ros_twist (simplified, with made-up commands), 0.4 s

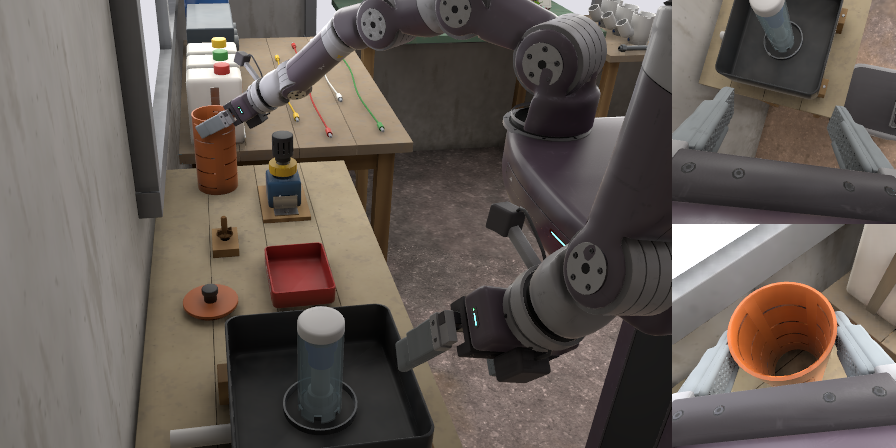R 558 -691 136, 71 -43 -55, -52 -85 0, 89. L 338 238 268, 31 -52 -79, -95 -12 -29, 94. Base. Camera 548 732 729, -15 -84 -51, -99 16 2

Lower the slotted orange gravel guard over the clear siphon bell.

right_twist: {linear: {x: -0.016, y: 0.114, z: 0.086}, angular: {x: 0.01, y: 0.01, z: 0.22}}
right_gripper: {position: 0.083}
left_twist: {linear: {x: 0.001, y: -0.001, z: 0.000}, angular: {x: 0.00, y: 0.00, z: 0.00}}
left_gripper: {position: 0.094}
cmd_vel: {linear: {x: 0.000, y: 0.000}, angular: {z: 0.000}}
